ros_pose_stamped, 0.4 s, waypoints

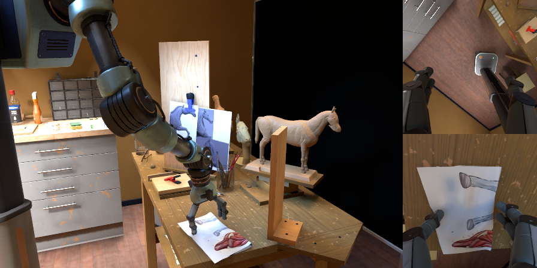R 270 -471 818, 15 -9 -99, 85 -50 17, 96, tips 0 -57 146, 12 56 147, -12 56 147. L 313 326 1378, 0 0 -100, 0 -100 0, 126, tips 0 75 145, 12 -74 147, -12 -74 147. Camera -561 -846 1353, 87 42 -25, 43 -90 -1
right_pose: {position: {x: 0.2704, y: -0.4708, z: 0.8176}, orientation: {x: 0.866, y: 0.492, z: 0.042, w: 0.076}}
right_gripper: {position: 0.0962}
right_thumb: {thumb_x: 0.0000, thumb_y: -0.0573, thumb_z: 0.1461}
right_index: {index_x: 0.0115, index_y: 0.0558, index_z: 0.1472}
right_middle: {middle_x: -0.0115, middle_y: 0.0561, middle_z: 0.1471}
left_pose: {position: {x: 0.3131, y: 0.3263, z: 1.3778}, orientation: {x: -1.000, y: 0.000, z: 0.001, w: 0.000}}
left_gripper: {position: 0.1261}
left_thumb: {thumb_x: 0.0000, thumb_y: 0.0752, thumb_z: 0.1454}
left_index: {index_x: 0.0115, index_y: -0.0741, index_z: 0.1465}
left_middle: {middle_x: -0.0115, middle_y: -0.0741, middle_z: 0.1465}

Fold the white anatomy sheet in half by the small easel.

right_pose: {position: {x: 0.2742, y: -0.4634, z: 0.8217}, orientation: {x: 0.868, y: 0.493, z: 0.033, w: 0.059}}
right_gripper: {position: 0.1083}
right_thumb: {thumb_x: 0.0000, thumb_y: -0.0644, thumb_z: 0.1455}
right_index: {index_x: 0.0115, index_y: 0.0628, index_z: 0.1465}
right_middle: {middle_x: -0.0115, middle_y: 0.0630, middle_z: 0.1465}
left_pose: {position: {x: 0.3138, y: 0.3270, z: 1.3773}, orientation: {x: -1.000, y: 0.000, z: 0.001, w: 0.000}}
